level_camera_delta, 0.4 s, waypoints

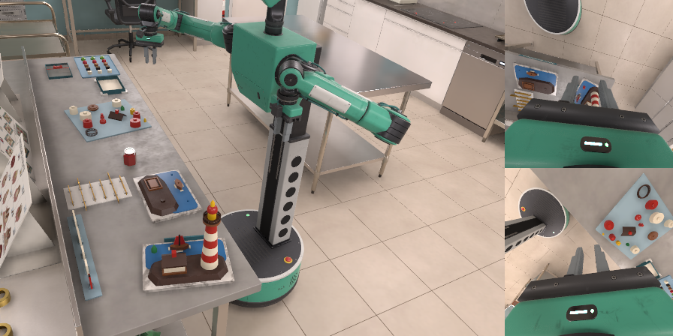R -390 704 1821, 0 100 -1, -100 0 7, 22. L 163 672 1196, 0 100 2, 53 1 -85, 40. Base. Camera 1085, 6 56 82, 100 -10 0

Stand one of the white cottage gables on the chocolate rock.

R501499497500500500500 L501502497500500501500 B539572548
